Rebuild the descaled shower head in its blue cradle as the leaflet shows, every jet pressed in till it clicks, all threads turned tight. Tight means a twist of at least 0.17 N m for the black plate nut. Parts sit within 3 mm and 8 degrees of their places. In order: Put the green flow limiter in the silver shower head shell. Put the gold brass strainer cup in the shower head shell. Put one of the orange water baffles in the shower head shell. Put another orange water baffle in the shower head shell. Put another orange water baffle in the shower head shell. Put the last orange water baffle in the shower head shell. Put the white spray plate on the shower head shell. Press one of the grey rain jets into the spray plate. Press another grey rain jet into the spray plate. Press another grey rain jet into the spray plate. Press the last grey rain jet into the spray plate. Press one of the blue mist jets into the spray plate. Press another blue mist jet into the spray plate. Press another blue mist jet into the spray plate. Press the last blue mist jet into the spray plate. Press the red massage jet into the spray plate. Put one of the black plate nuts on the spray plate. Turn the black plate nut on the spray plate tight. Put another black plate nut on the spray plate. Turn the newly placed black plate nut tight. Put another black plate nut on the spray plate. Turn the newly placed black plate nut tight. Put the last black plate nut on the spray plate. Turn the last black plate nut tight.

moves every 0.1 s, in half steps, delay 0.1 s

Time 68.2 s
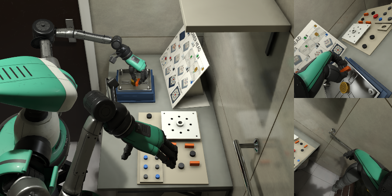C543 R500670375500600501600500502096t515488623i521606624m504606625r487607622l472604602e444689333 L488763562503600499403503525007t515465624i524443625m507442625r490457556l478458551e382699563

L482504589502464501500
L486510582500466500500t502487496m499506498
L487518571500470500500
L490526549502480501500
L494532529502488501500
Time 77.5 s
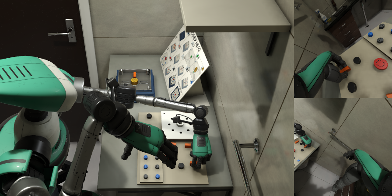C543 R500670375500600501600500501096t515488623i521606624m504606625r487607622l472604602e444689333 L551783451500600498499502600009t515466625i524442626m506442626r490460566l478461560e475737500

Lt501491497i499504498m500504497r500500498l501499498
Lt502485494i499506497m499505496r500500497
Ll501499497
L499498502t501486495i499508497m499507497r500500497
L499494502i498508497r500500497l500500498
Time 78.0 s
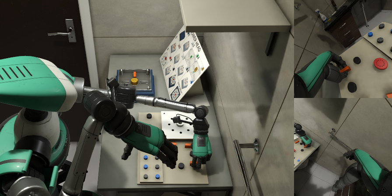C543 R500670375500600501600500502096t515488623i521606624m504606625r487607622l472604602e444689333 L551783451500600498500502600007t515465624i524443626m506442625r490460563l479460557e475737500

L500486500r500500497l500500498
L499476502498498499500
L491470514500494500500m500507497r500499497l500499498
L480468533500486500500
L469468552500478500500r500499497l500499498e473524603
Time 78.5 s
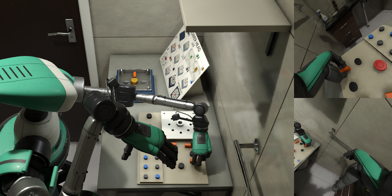C543 R500670375500600501600500502096t515488623i521606624m504606625r487607622l472604602e444689333 L550778453500600498496502600007t515465624i524443625m506442625r490459559l478459554e474739509

L459472567500472500500e460522615
L451476576499468502500r500499498l500499498
L450478581499466502500
L449480582499466502500
L449482582500466500500
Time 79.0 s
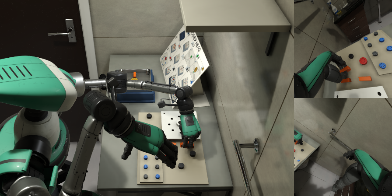C543 R500670375500600501600500502096t515488623i521606624m504606625r487607622l472604602e444688333 L538772472501600498469502595007t515465624i524443625m506442625r490458556l478458551e460744538

L449482582500464500500
L447484584499464502500
L447486584500466503500
L449486582502466501500e418466566
L449486582500464500500
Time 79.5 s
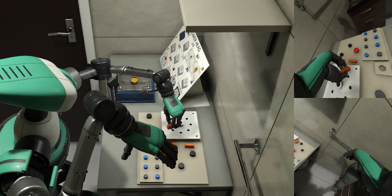C543 R500670375500600501600500502096t515488623i521606624m504606625r487607622l472604602e444689333 L524767494502600498440503580007t515465624i524443625m506442625r490458556l478458551e439740559

L449488582499464502500
L450488584499466502500
L450490584502466501500
L447490584502464501500
L447490584502464501500
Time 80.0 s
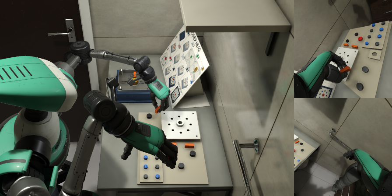C543 R500670375500600501600500502096t515488623i521606624m504606625r487607622l472604602e444689333 L511765516503600499417503556007t515465624i524443625m506442625r490458556l478458551e413723570

L449490585500464500500
L450494584500466500500e414422490
L447496584502466501500e422432481
L449496585502464501500e426442476
L449502582502464501500
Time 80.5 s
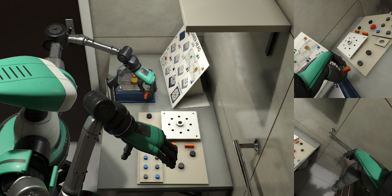C543 R500670375500600501600500501096t515488623i521606624m504606625r487607622l472604602e444689333 L497763539503600500403503526007t515465624i524443625m506442625r490458556l478458551e390703566

L451504579500466500500
L456510570500470500500
L462516560502476501500
L475526542502484501500
L486532522500490500500
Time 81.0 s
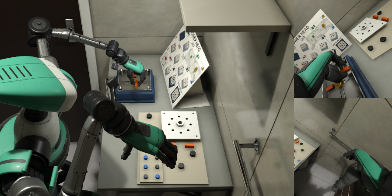C543 R500670375500600501600500502096t515488623i521606624m504606625r487607622l472604602e444689333 L486766557503600500400503499007t515465624i524443625m506442625r490458556l478458551e379695561

L495528509
L497518503502498501500
L500510500
hold
L500500500
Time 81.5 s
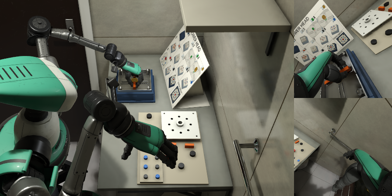C543 R500670375500600501600500501096t515488623i521606624m504606625r487607622l472604602e444689333 L484772559502600501400502495007t515465624i524443625m506442625r490458556l478458551e380695561

hold
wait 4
L500502500
L499506502
L499506502
L500504500
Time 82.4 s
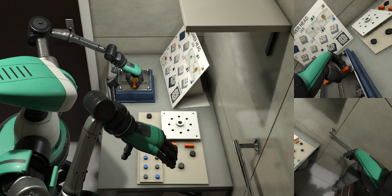C543 R500670375500600501600500501096t515488623i521606624m504606625r487607622l472604602e444689333 L484772559502600501400503495007t515465624i524443625m506442625r490458556l478458551e380695561

L500504500
L500506500
L500506500
L500506500
hold
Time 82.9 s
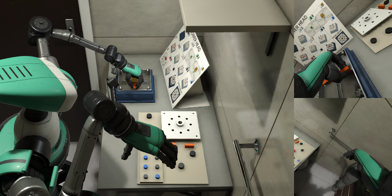C543 R500670375500600501600500501096t515488623i521606624m504606625r487607622l472604602e444689333 L484774559502600501400502495007t515465624i524443625m506442625r490458556l478458551e381695561

hold
hold
L500498500498502499500t501493499i499504499m500504499
Lt501500500i500501500m500501500
L500498500500500500500t500501500i500499500m500499500
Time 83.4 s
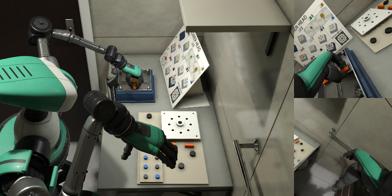C543 R500670375500600501600500502096t515488623i521606624m504606625r487607622l472604602e444689333 L485774559503600500400503496009t515466624i524442626m506442626r490458556l478458551e381695561

Lt500501499i500498499m500498499
Lt500501499i500497499m500497499
L500496500500502500500t500502500i500497500m500497500
L500486500t500505500i500494500m500494500r500501504l501502502
L501476498t500503501l500501503
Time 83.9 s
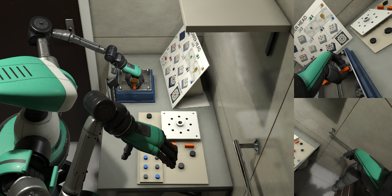C543 R500670375500600501600500501096t515488623i521606624m504606625r487607622l472604602e444689333 L485773559503600500400503497016t515469624i524438625m506438625r490458557l478459552e381695561

L510468485500508500500t500502500i500497500m500497500r500503504l501502505
L520466470500516500500r500501505l500501504
L536474452500526500500
L546484439499532502500t500501500r500499503l500500502
L551490433499536502500r500500502
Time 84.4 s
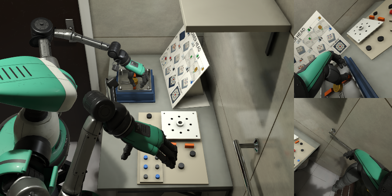C543 R500670375500600501600500501096t515488623i521606624m504606625r487607622l472604602e444689333 L491766550502600500401502514021t515471624i524435625m506435625r490460564l478460557e385700564

L551494433498538499500r500500502l500500502
L550496432498538499500
L550498432500536500500l501500501
L550500432500536500500
L550500432498536499500
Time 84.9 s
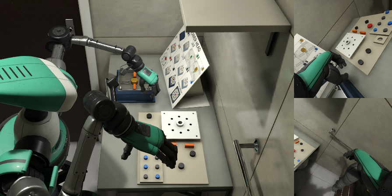C543 R500670375500600501600500501096t515488623i521606624m504606625r487607622l472604602e444689333 L505765532502600499412502547022t515472624i524435625m506435625r490460566l479460559e404715570

L550502432498536499500
L550502432498538499500
L550502432500538500500
L550502432500536500500
L551504430500536500500e589544460
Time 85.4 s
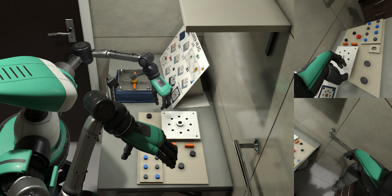C543 R500670375500600501600500501096t515488623i521606624m504606625r487607622l472604602e444689333 L518765514501600498433502574022t515472624i524435625m506435625r490460566l479460559e427734565

L550506432500536500500
L550504432498536499500
L550506432498536499500
L550508432500536500500
L550508432501536498500
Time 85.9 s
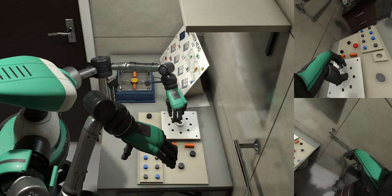C543 R500670375500600501600500501096t515488623i521606624m504606625r487607622l472604602e444688333 L532767496500600497461503592022t515472624i524435625m506435625r490460566l479460559e450741550

L550510432500536497500
L548510434498536499500
L546514437500536500500
L542518441500532500500
L532524453501524498500
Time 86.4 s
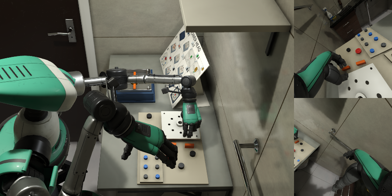C543 R500670375500600500600500501096t515488623i521606624m504606625r487607622l472604602e444688333 L545771478499600497493503600022t515472624i524435625m506435625r490460566l479460559e469739526

L522528468501516498500
L512524486500508500500
L505518497
L502510501
hold
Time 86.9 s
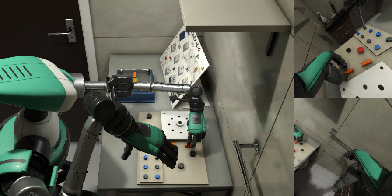C543 R500670375500600501600500502096t515488623i521606624m504606625r487607622l472604602e444688333 L548776474499600497501503600022t515472624i524435625m506435625r490460566l479460559e472738518

hold
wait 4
L497506500500504497500i500499500
L497512500t501496500i500501500m500502500r500500499
L499520502501504498500t500499500r499500500
L500522500t500498500i500501500m500501500
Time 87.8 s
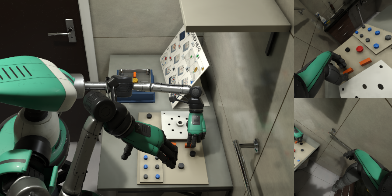C543 R500670375500600501600500501096t515488623i521606624m504606625r487607622l472604602e444688333 L548778474500600497503503600020t515470624i524435625m506436625r490460566l479460559e472739518

L498520499500500500500t500493498i500503499m500503499r500500498l500500499
L498514499t500500501i500499500m500501500r501500500l500501500
L499508502t500496499i500502500m500502499r500500499
L500504500t501492498i499504499m500504499r500499498l500500498
Lt500501500i500499500m500499500r500500501l500500501
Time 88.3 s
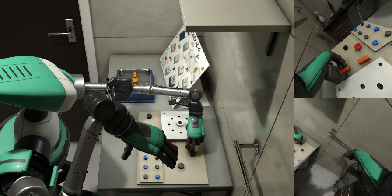C543 R500670375500600501600500501096t515488623i521606624m504606625r487607622l472604602e444688333 L547782474500600498503502600014t515466624i524437625m506438624r490460565l479461559e471740518

Lt500505501i500499500m500498501
Lt499506502i501499501r500500502
Lt500503501
Lt500498500m500502500
Lt500494500i500505500m500504500
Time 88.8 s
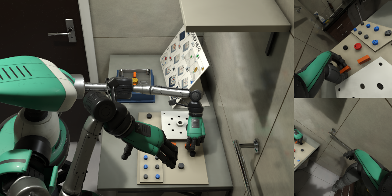C543 R500670375500600501600500502096t515488623i521606624m504606625r487607622l472604602e444688333 L548783474500600498503502600017t515469624i524437625m506438625r490460566l478461560e471740518

L500498500500502500500m500504500
L500498500500500500500t500495500i500505500m500504500
Lt500500499i500501500m500505500
Lt501494498i499503499m500502499l500500499
L499500502500502500500t501488496i498505498m500503498r500500497l501500497
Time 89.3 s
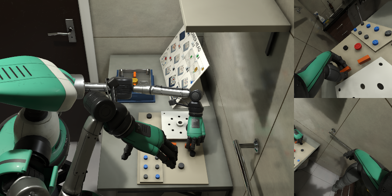C543 R500670375500600501600500501096t515488623i521606624m504606625r487607622l472604602e444688333 L548782474500600498503502600009t515466624i524441626m506442626r490460566l478461560e471740518

L499500502500500500500t502483495i498507498m500504497
Lt501485495m500505497r500500497l501499497
Li499507497m499506497r500500497l501499497
L500498500500502500500i499508497m499507497r500500497
Lt502487496r500500497l500500498
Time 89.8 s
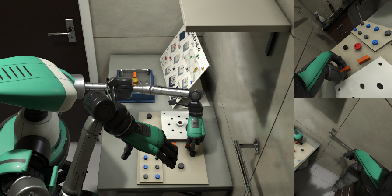C543 R500670375500600501600500501096t515488623i521606624m504606625r487607622l472604602e444688333 L548782474500600498504502600007t515463624i524441625m506441625r490460561l479460555e472740517

L500496500500500500500r500500497l500500498
L500488500
L497476503r500499497l500499498
L490468515
L481464531500498500500e487494544
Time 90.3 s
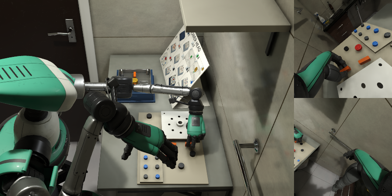C543 R500670375500600501600500501096t515488623i521606624m504606625r487607622l472604602e444688333 L547778475500600498504502600007t515464624i524441625m506441625r491459557l479459552e471739519

L472464552r499499499l500499499e477496562
L465466570500498500500
L457468582
L453470589499498502500r500498499
L451472592
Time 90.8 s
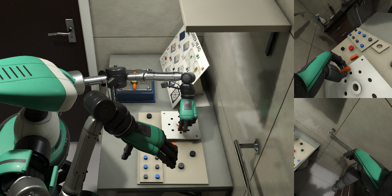C543 R500670375500600501600500502096t515488623i521606624m504606625r487607622l472604602e444688333 L537769494501600498502502600007t515464624i524441625m506441625r490458556l478458551e462739538

L451474592499498502500
L451478592
L452478593502498501500e445486556
L450480594502496501500
L450480594
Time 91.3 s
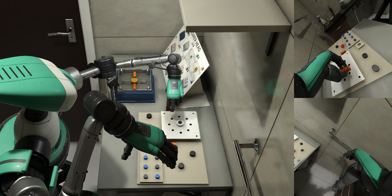C543 R500670375500600501600500502096t515488623i521606624m504606625r487607622l472604602e444689333 L524763519501600498499502600007t515464624i524441625m506441625r490457556l478458551e448737553

L450484594499498502500
L451484595
L451486595499498502500
L450488594
L450492594502498501500
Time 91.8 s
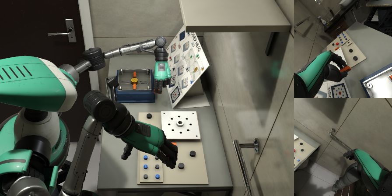C543 R500670375500600501600500502096t515488623i521606624m504606625r487607622l472604602e444689333 L510760544501600497498503600007t515464624i524441625m506441625r490457556l478458551e434733562

L450496594502496501500
L451502592
L453510586
L461522571
L470532554502498501500
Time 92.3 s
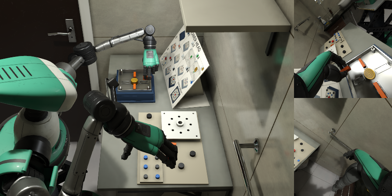C543 R500670375500600501600500502096t515488623i521606624m504606625r487607622l472604602e444689333 L498762567501600497496503600007t515464624i524441625m506441625r490457556l478458551e425730567

L483538533
L493540515e490498502
L496532505
L499520502
hold
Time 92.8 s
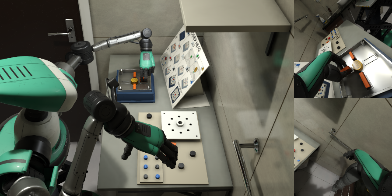C543 R500670375500600501600500501096t515488623i521606624m504606625r487607622l472604602e444689333 L496770572500600498495502600007t515464624i524441625m506441625r490457556l478458551e422730567

hold
L498500499
hold
L500500500
hold
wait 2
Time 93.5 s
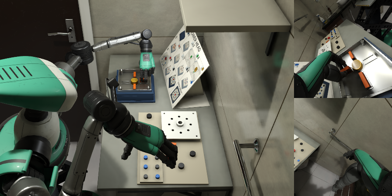C543 R500670375500600501600500502096t515488623i521606624m504606625r487607622l472604602e444689333 L496771572500600498495502600007t515464624i524441625m506441625r490457556l478458551e422730567

L502502501500504500500
L503504503500506500500
L503504503
L500502503500502500500
L499504502
L498506499
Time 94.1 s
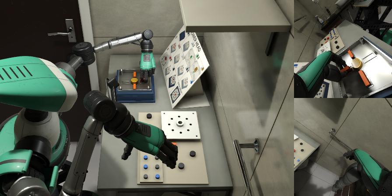C543 R500670375500600501600500501096t515488623i521606624m504606625r487607622l472604602e444689333 L496772572500600497498503600007t515464624i524441625m506441625r490457556l478458551e424731567

L498506499
L500506500
hold
hold
hold
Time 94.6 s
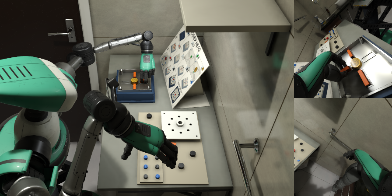C543 R500670375500600501600500501096t515488623i521606624m504606625r487607622l472604602e444689333 L496773572500600497498503600007t515464624i524441625m506441625r490457556l478458551e424731567

Lt501490497i499505498m500505498
L500500500500502500500t500497499i500502499m500502499
Lt500501500i500499500m500499500
L500498500500498500500t500501500i500499500
L498498499500498500500t500501500i500498500m500498500
L498496499500502500500t500502500i500497500m500497500
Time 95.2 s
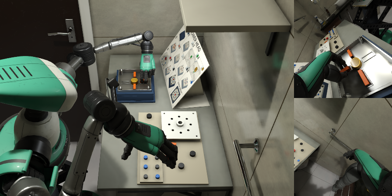C543 R500670375500600501600500502096t515488623i521606624m504606625r487607622l472604602e444689333 L496773572500600497498503600011t514466624i524440625m506440625r490457556l478458551e424731567

L500486500t500506500i500494500m500494500r500501501l500501501
L501474498500500500500t500511500i500490500m500489500r500501502l500501504
L503462490500494500500t501515500i500486500m500485500r500502506l500501503
L508456475500490500500t501513500i500488500r500501504l501501505
L516462450500480500500r500501507l501501504
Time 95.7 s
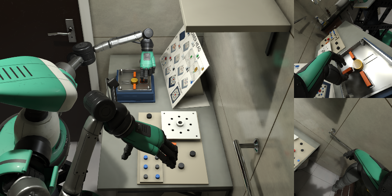C543 R500670375500600501600500501096t515488623i521606624m504606625r487607622l472604602e444689333 L497767571500600498496502600038t515479625i524427625m506426625r490459560l478460554e424730567

L524474428500470500500t500504500r500501505l501501504
L526484417500464500500r500501503
L528492414498462499500r500500502
L528498411498462499500r500500501l500500501
L528500411498462499500
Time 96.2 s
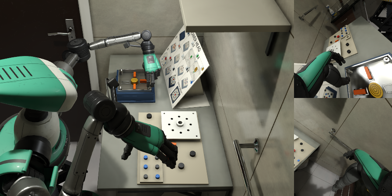C543 R500670375500600501600500501096t515488623i521606624m504606625r487607622l472604602e444689333 L503762551500600498468502595048t515485625i524422625m506422625r490460566l479461559e417726569

L530502412500462497500
L530504412501462498500
L528506411500462500500
L528506411498462499500
L530508412500462497500
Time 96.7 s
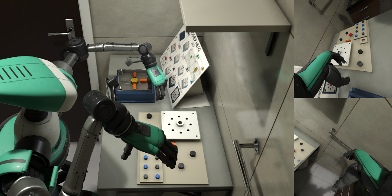C543 R500670375500600501600500501096t515488623i521606624m504606625r487607622l472604602e444689333 L511763528501600498438502578048t515485625i524422625m506422625r490460566l479461560e418727568

L530508412500462497500e535516490
L528510411498462499500
L528510411498462499500
L528512411500462500500
L530512412501462498500
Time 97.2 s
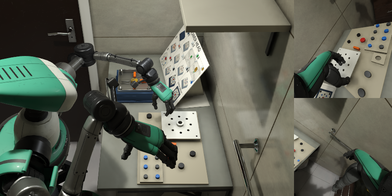C543 R500670375500600501600500501096t515488623i521606624m504606625r487607622l472604602e444689333 L518766504502600499415502553048t515485625i524422625m506422625r490460566l479461560e431735564

L530516412501462498500
L528518414500462497500
L526520420498466499500
L523522430500470500500
L516526448500478500500
